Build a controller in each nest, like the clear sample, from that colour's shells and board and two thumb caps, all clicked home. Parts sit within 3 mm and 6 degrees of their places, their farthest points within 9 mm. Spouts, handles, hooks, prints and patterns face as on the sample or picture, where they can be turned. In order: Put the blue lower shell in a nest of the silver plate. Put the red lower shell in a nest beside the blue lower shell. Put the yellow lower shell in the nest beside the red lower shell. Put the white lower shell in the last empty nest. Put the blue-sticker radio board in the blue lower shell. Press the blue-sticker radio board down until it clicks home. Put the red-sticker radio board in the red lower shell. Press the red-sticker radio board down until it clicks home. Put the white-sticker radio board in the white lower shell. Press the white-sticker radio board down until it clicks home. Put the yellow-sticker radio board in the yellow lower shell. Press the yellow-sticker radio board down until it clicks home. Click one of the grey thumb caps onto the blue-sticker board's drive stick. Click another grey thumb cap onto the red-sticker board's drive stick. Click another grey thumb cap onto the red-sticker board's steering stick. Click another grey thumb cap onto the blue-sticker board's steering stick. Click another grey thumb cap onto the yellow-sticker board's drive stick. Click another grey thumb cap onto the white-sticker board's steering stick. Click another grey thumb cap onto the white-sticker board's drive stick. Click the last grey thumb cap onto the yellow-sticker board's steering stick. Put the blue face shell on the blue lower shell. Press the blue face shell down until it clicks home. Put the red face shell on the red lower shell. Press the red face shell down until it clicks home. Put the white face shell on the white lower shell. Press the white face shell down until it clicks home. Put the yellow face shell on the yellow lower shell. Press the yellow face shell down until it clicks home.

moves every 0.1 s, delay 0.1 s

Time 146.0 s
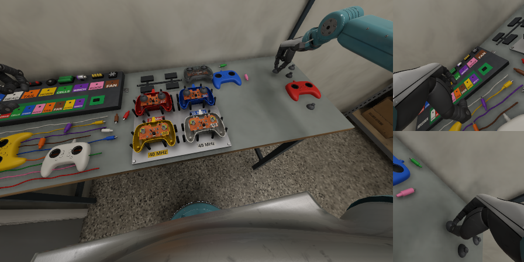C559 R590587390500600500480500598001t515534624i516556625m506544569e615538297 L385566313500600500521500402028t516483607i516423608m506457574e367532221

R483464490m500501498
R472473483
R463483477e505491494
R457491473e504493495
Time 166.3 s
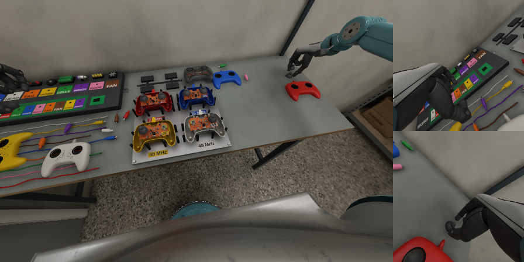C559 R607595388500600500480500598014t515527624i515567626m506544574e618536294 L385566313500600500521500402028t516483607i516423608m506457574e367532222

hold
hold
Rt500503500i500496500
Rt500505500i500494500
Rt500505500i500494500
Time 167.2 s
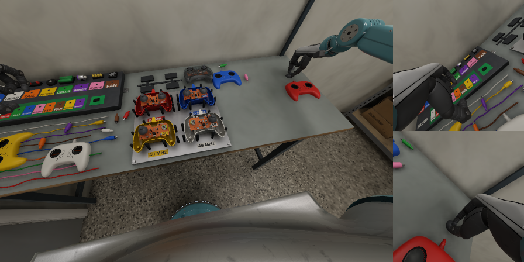C559 R607595388500600500480500598003t515533625i516558626m506544574e618536293 L385566313500600500521500402028t516483607i516423608m506457574e367532221

Rt501504499i501495498m500500499
R500500500t501506498i501494497m500500497
R500494500t500508498i501492498
R500485500i501493498m500500497
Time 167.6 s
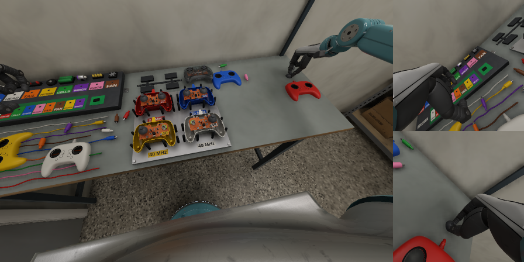C559 R607595387500600500480500598001t516534624i516556626m506544572e618536293 L385566313500600500521500402028t516483607i516423608m506457574e367532221

R499472500m500500497
R497463498m500500497
R489462492t501506498i501494498m500500497
R479468486t501505499
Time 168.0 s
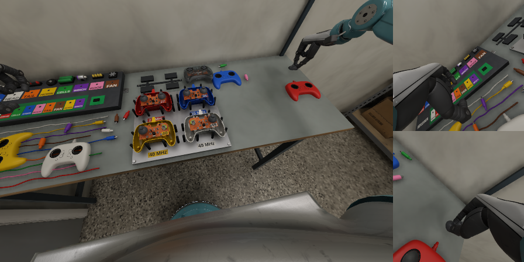C559 R605581386500600501480499598001t515534625i516556626m506544568e620531291 L385566313500600500521500402028t516483607i516423608m506457574e367532221

R468478479
R459487473
R456494470i501495499e509496487
R455498470e506496490
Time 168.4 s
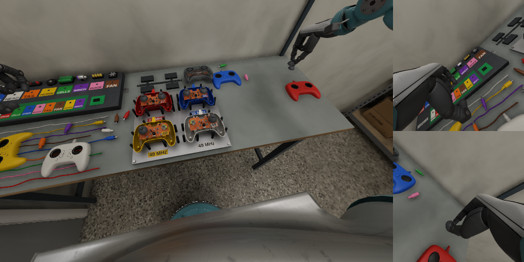C559 R590574375500600501480499598001t515534625i516556626m506544568e624529285 L385566313500600500521500402028t516483607i516423608m506457574e367532222

R455499470t501507498i501494498
R454499470i501493498
R455500470
R455500470m500500499
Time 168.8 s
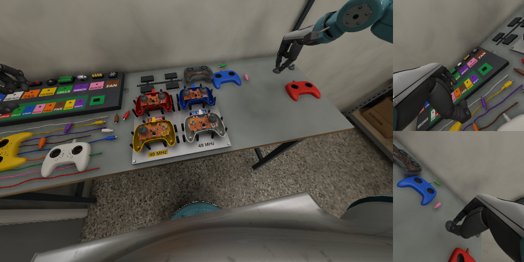C559 R571574362500600501480499598001t515534625i516556626m506544567e625529284 L385566313500600500521500402028t516483607i516423608m506457574e367532221

R455499470
R455498470e489491514
R455499470e487488516
R455499470
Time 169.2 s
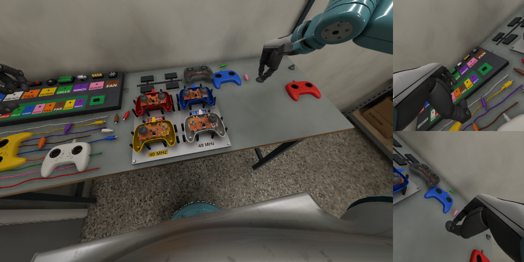C559 R552573349500600501480499598001t515534625i516556626m506544567e621525288 L385566313500600500521500402028t516483607i516423608m506457574e367532221

R455499470
R455499470
R455499471
R455499470e463485528
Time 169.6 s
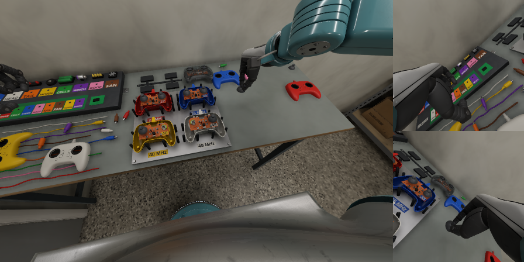C559 R532572336500600501480499598001t515534625i516556626m506544567e610521299 L385565313500600500521500402028t516483607i516423608m506457574e367532221

R455499470e457482527
R455499470
R455499470
R456501471
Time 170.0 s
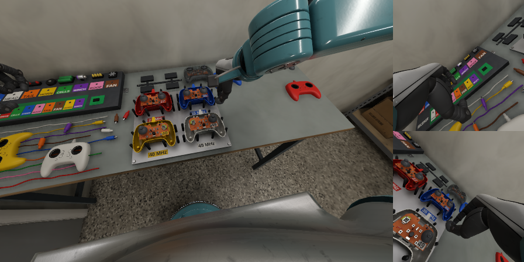C559 R516572324500600501480499598001t515534625i516556626m506544567e596515307 L385565313500600500521500402028t516483607i516423608m506457574e367532221

R458504473
R463509476e447495511
R476513483
R489514492
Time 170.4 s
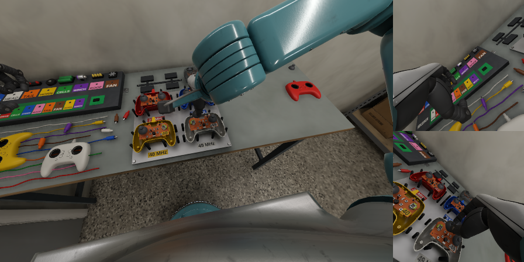C559 R499576313500600501480499598001t515534625i516556626m506544567e570512315 L385566313500600500521500402028t516483607i516423608m506457574e368532222

R497510498500500500500t501505499
R499504500i501494498
Rm500500501
R500500500
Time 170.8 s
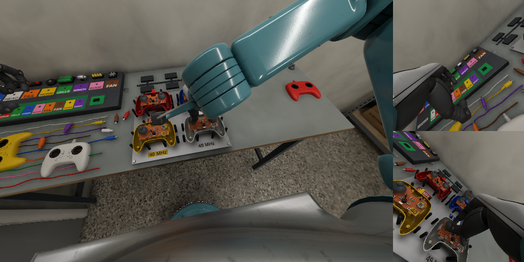C559 R498578312500600501480499598001t515534625i516555626m506544567e568514316 L385566313500600500521500402028t516483607i516423608m506457574e367532221

R500501500
R500504502
R500508504
R501510503
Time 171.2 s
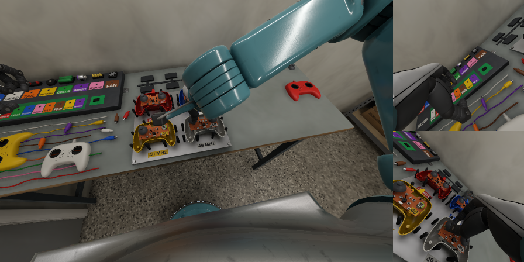C559 R498580313500600501480499598001t516534625i516556626m506544568e568515316 L385566313500600500521500402028t516483607i516423608m506457574e367532221

R501510501
R500510500
R500510500
R500511500
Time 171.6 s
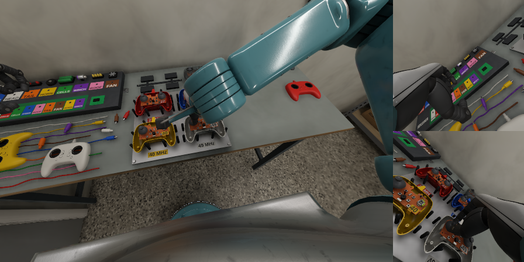C559 R498583313500600501480499598001t515534625i516555626m506544568e568517317 L385566313500600500521500402028t516483607i516423608m506457574e367532222

R501514500
R501514500
hold
R501508500t501507498i501494498
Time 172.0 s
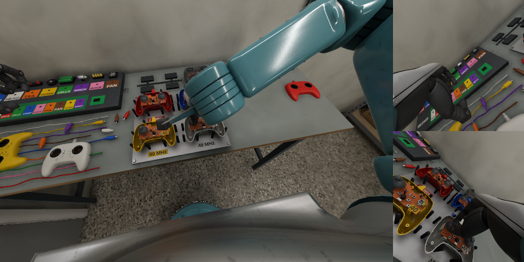C559 R497584314499600502480498598001t515533625i516555626m506544568e568518318 L385566313500600500521500402028t516483607i516423608m506457574e367532222

R501505500
R500503500t501507498m500500499
R500501500
hold
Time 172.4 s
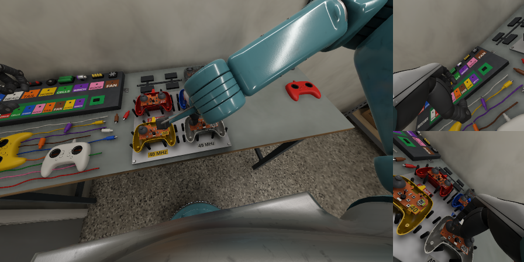C559 R498583313500600501480499598001t515533625i516555626m506544567e568518317 L385566313500600500521500402028t516483607i516423608m506457574e367532222

hold
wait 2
R500501500t501506499i501495499
R500500500t500502500i500498500
Rt500499500i500501500
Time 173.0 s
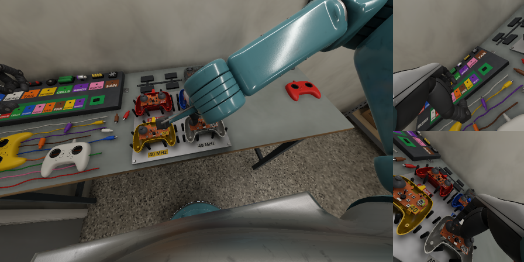C559 R498583313500600501480499598002t515533625i516555626m506544567e568518317 L385565313500600500521500402028t516483607i516423608m506457574e367532221

R500498500t500498500
R500491499i500502499e501492498
R501483500t500498500i499503500e503488496
R506478504500501500500t500495500i499507500m500500501e510486494
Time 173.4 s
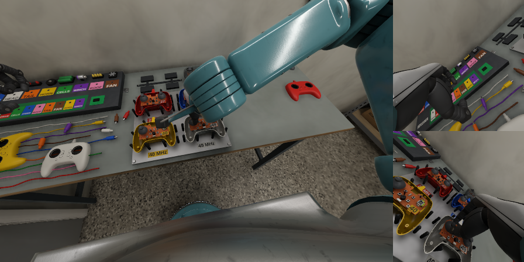C559 R498580313500600501480499598004t514531625i516556626m506544567e569515316 L385565313500600500521500402028t516483607i516423608m506457574e367532221

R513478510500503500500t500494500i499510500m500499503
R525484519500504500500t501496500m500498504
R535492526500504500500t501499500m500499504
R542498530500505500500
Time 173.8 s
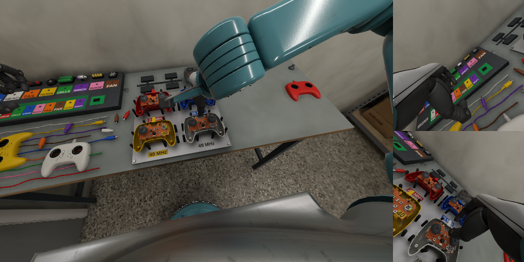C559 R505573319500600501484499599013t515526625i515566626m507543570e582513313 L385566313500600500521500402028t516483607i516423608m506457574e367532221

R543501531500506500500m500500502e546507483
R543502531500507500500m500500502
R543502531500507500500
R544503531500507499500m500501502
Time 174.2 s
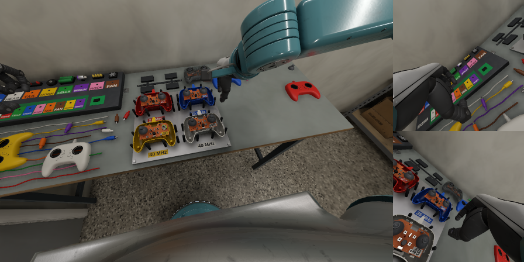C559 R523573333500600500493500600014t515526625i515567626m507542573e601518306 L385566313500600500521500402028t516483607i516423608m506457574e367532222

R543502531500508499500
R543501530500508500500
R543502531500508500500e523508482
R543502531500508500500e518506484
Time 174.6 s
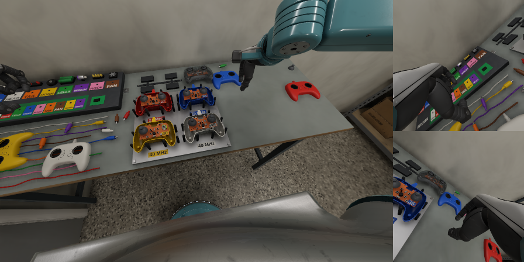C559 R542574346500600500504500600014t515526625i515567626m507543574e612522298 L385566313500600500521500402028t516483607i516423608m506457574e367533222

R542502531501508500500e515506486
R543502531501508499500e510506490
R543502531500509499500e508504492
R543502531500509500500
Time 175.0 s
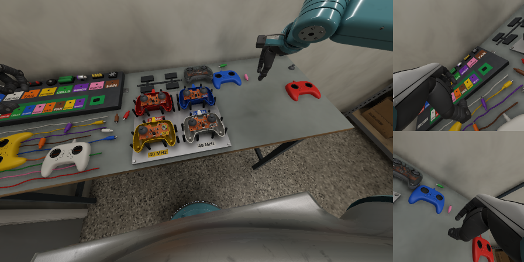C559 R558575358500600500515500599014t515526625i515567626m507543574e616524294 L385566313500600500521500402028t516483607i516423608m506457574e367532222

R543502531501508500500
R543502531501508500500
R543502531500508500500
R543501531500508499500
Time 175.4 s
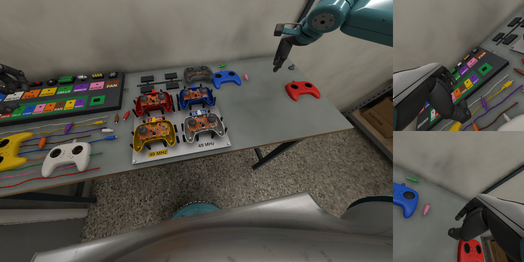C559 R578576373500600500528501596014t515526625i515567626m507543574e618527292 L385566313500600500521500402028t516483607i516423608m506457574e367532222

R543502531501507499500
R542502531501507500500e491499511
R542502531501507500500e488498513
R542502532501506499500
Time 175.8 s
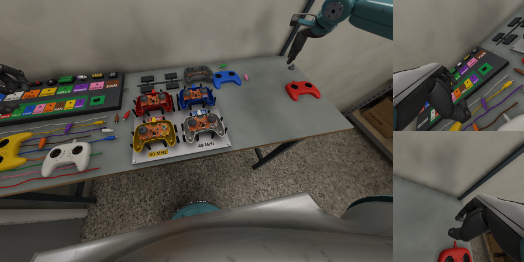C559 R595576385500600499537501593014t515526625i515567626m507543574e616527295 L385566313500600500521500402028t516483607i516423608m506457574e367532222

R541505530501506499500
R536514526500505500500
R528521522500504500500
R516522513
